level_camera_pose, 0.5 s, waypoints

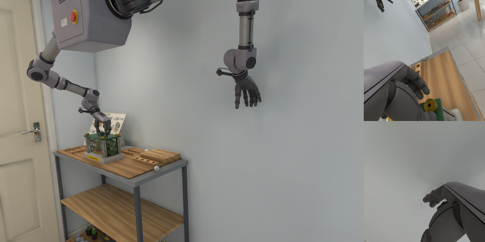R 274 87 1036, 0 100 0, 66 0 75, 96, tips 15 -12 123, 26 105 124, 5 106 125, -16 106 122, -40 102 103. L -494 261 1377, -2 100 0, -92 -2 39, 32, tips 15 -23 124, 23 -71 126, 5 -70 125, -12 -41 60, -28 -39 54. Base. Camera 453, -1 14 99, 100 4 0
R569522509500600500566500575096t500500500i500500500m500500500r500500500l500500500 L377565594498600500408498539032t500500500i500500500m500500500r500500500l500500500 B500500500

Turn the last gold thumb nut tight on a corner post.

L377565594500600500413500451033r500501506l500501505
